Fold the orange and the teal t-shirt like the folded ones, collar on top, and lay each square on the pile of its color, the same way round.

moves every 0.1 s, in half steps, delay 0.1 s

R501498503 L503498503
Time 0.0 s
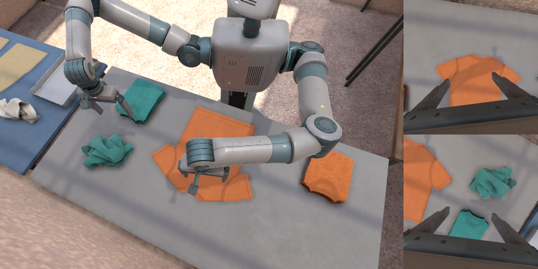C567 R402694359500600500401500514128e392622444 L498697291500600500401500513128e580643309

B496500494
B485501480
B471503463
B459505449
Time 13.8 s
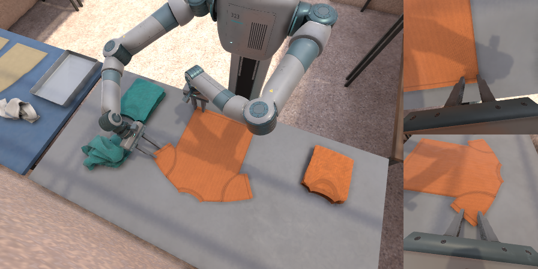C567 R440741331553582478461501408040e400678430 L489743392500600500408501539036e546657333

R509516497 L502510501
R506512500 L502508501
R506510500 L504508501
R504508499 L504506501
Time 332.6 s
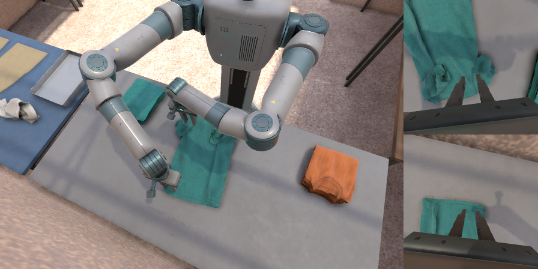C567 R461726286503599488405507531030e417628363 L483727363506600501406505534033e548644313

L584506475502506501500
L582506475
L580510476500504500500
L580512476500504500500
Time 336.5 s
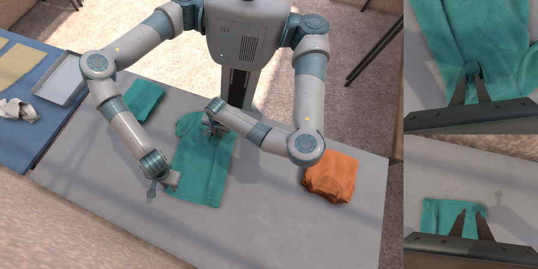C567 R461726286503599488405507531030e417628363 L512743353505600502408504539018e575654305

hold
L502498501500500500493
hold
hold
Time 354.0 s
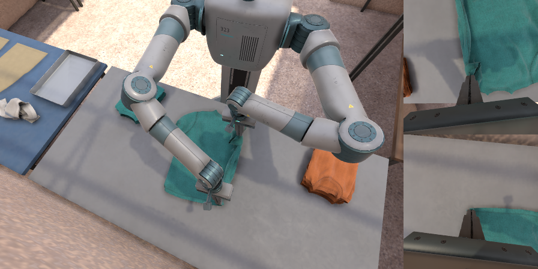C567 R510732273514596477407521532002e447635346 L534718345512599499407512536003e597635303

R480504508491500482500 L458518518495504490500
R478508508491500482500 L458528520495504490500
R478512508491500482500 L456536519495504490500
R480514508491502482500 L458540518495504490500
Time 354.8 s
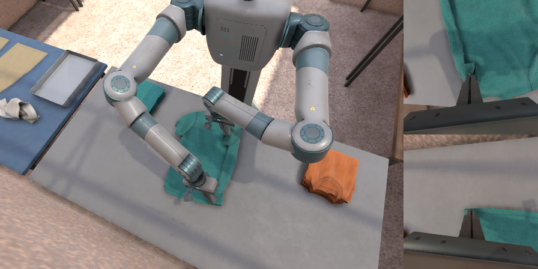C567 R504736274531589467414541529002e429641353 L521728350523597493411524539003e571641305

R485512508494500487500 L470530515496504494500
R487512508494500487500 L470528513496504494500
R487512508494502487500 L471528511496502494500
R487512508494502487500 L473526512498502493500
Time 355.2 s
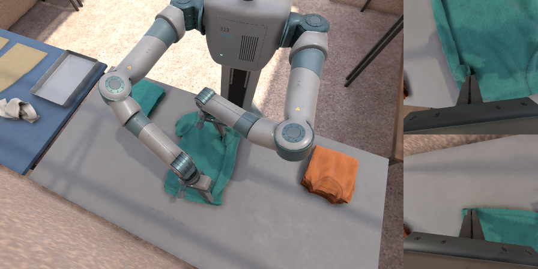C567 R502739275537586465417548528002e424645357 L516733352527596491413528540003e562645307

R487510506494502487500 L475526513498502493500
R489510507493500489500 L475526513498504493500
R490510505493500489500 L477526511496504494500
R490510505493500489500 L480522510496504494500e458512518
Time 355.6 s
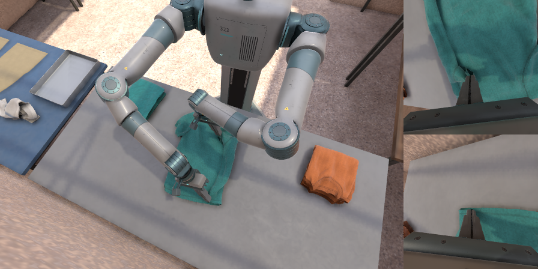C567 R499741276542582461420554527002e419649360 L512737353530595489415532541003e554648310

L487516508e468506515
hold
R501500503
Re503500499
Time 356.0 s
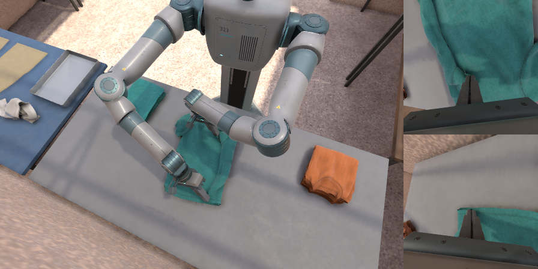C567 R498742276545580460422557526002e417652362 L510740354532594488416534542003e550649312

L502498501
hold
hold
hold
hold
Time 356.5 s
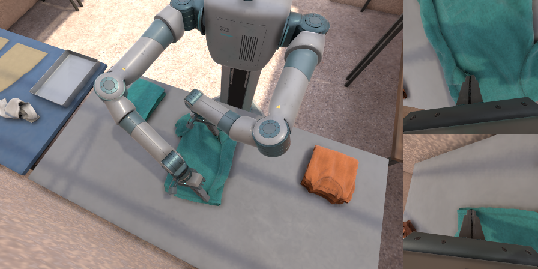C567 R498742276545580460422557526002e417651361 L510740354532594488416534542003e551648312

R504498501 L504498501501500498500
R506498502 L504498499
hold
R506498502
hold
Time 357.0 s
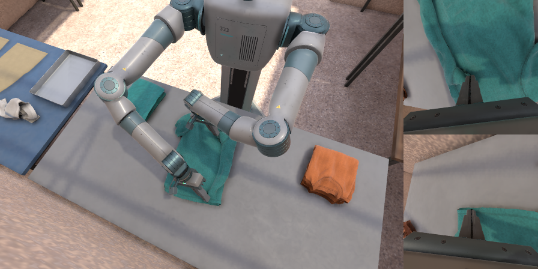C567 R499742276545580460422557526002e417651361 L510740354532594488416534542003e551648312

hold
hold
R499498502 L499500504
R497498503 L496502505
R493498502 L496504507
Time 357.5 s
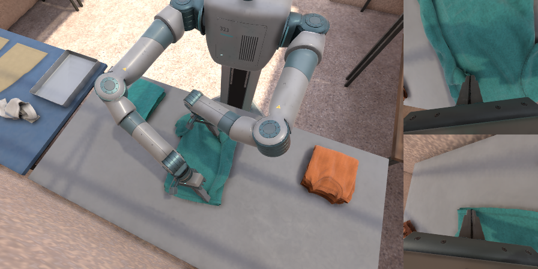C567 R499742276545580460422557526002e417651361 L510740354532594488416534542003e550649312

R493498502 L494504506
R493500502 L493504508
R492500504 L493502508
R492500504 L494502506
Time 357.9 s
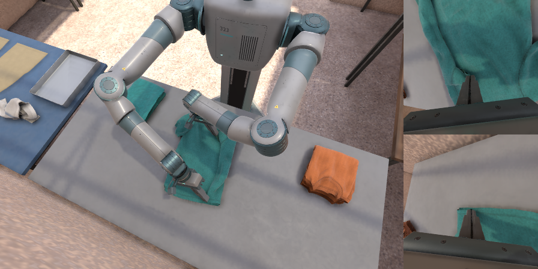C567 R497742276545580460422557526002e416652362 L509741355532594488416534542003e549649313

R492500504 L494502506
hold
R499498502
hold
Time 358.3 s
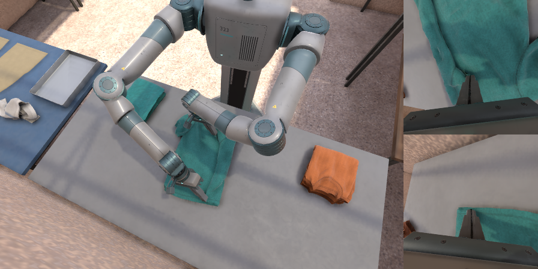C567 R496742277545580460422557526002e415652363 L508741356532594488416534542003e548650313

hold
hold
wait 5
R501498503500500500510 L502500501500500500510
R501496503500500500508 L501498503500500500507
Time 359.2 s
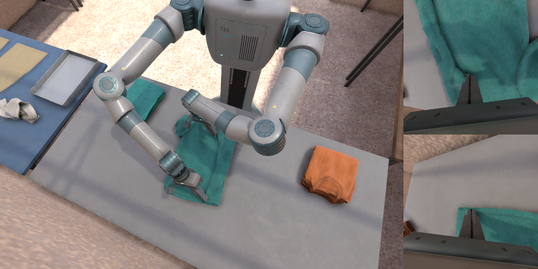C567 R496742277545580460422557526009e415652363 L508741356532594488416534542013e548650313

R501494503500500500509 L499498502500500500505
R499492502
R499492502 L497496501
R499492504 L497496503
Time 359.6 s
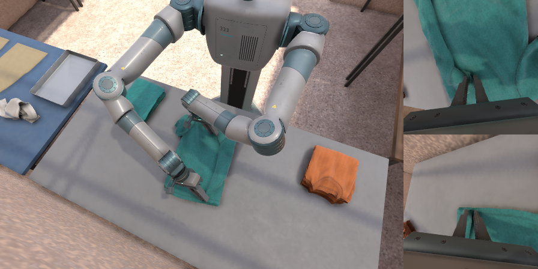C567 R495741277545580460422557526018e415652363 L507741356533594488416534542018e547650313

R496494505 L497496503499500502500
R494490506501500503500 L494492504
R489486507503500505500 L490486505501498504500
R485478508504500508500 L483478507
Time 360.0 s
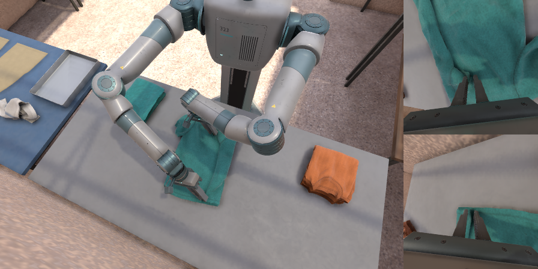C567 R494740277545580460422556526018e414650363 L506740356532594488416534542018e547649314

R480474508506500508500 L476474509503496505503
R473470510506498508500 L469468511
R471468511506498508500e492470506 L469468511503498505500
R478476509 L476476509
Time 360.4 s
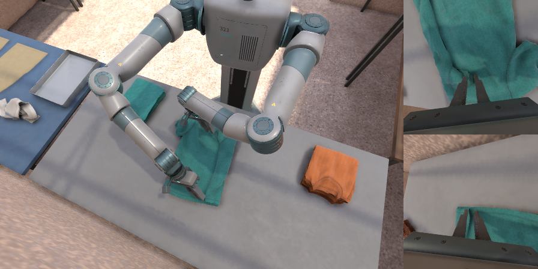C567 R490736278541583463419552527018e413646364 L502736358530595490414531541021e545647314

hold
R497494503
hold
hold
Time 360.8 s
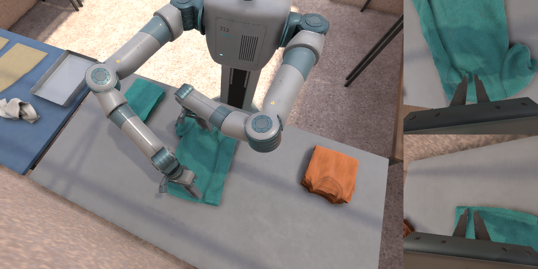C567 R489735279540584464418551527018e413644365 L500734358529595490414530541021e544647315

hold
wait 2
R485486508504500508505 L485486508501496504503
R468476513509500516508 L465474511503494509506
R448466518513498523500 L445462520504492512500
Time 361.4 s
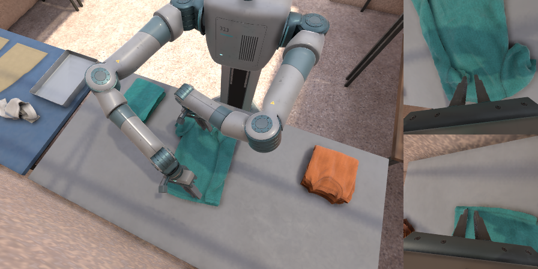C567 R487734279539585465417549528026e412642365 L499734359528596491413529540027e544646315

R438462522516498527504 L434458522506492515503
R434466522516498527500 L431464523506492515500
R436472521516498527500 L432472522506494515500
R441484520515498524500e509468497 L439482520506494515500
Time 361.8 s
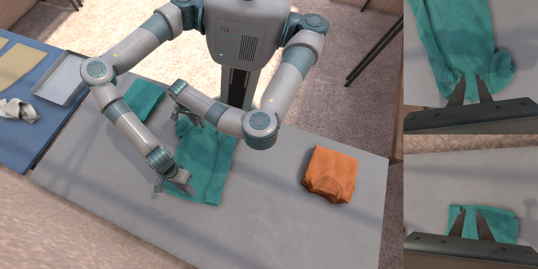C567 R477729282527592472412535530030e412635365 L488728362521598495410522537030e540644317

R448490518514498521500e513474494 L445490520504494512500
R452496518513498519500e513480492 L450494517504494512500
R454498516511498518500 L453496516503494509500
R457500515511498518500 L457498515503496509500
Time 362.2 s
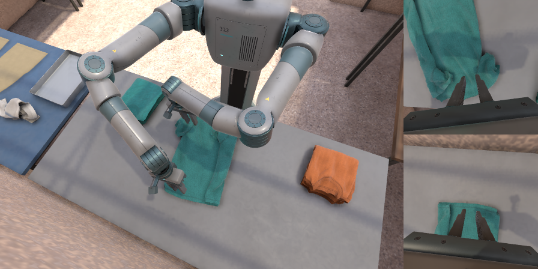C567 R469728285517596479408523531030e414630365 L479726364515599498407515535030e537645319

R460502514511498518500 L461500515503496509500
R464502513511498518500 L465498511505496510500
R469504511511498516500 L470498509505496510500
R478504508 L478498508
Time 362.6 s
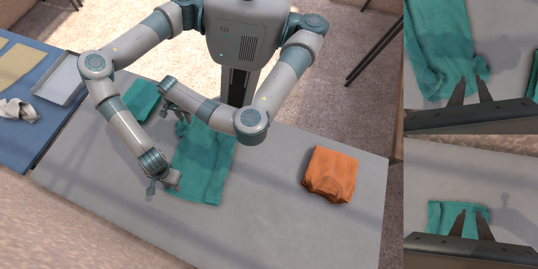C567 R462728287508599485406512531030e415629364 L472726366511599500406510533030e535647320

R490502505504500508500 L490498505501498504500
hold
hold
hold
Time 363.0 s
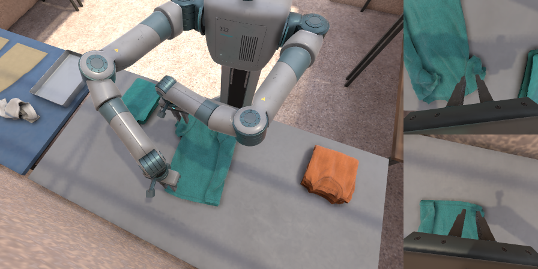C567 R460729287504599488405507531030e416629363 L470726367508600501405507532030e535647320

hold
hold
R482506509 L486510510
R465516516 L471522518
